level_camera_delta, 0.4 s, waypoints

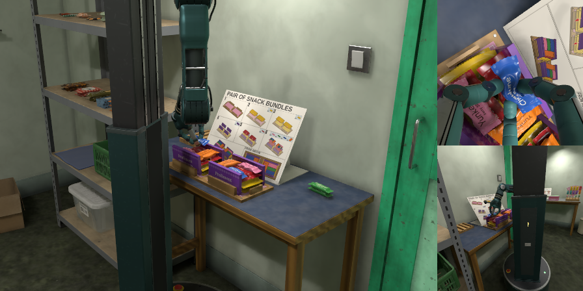R -84 621 1753, 36 88 31, 90 -25 -35, 22, tips 0 -19 152, 17 10 152, -17 10 152. Base. Camera 730, 0 34 94, 100 -1 0

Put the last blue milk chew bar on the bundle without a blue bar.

R503520503501499501498t500500500i499499499m501499500 B500500500
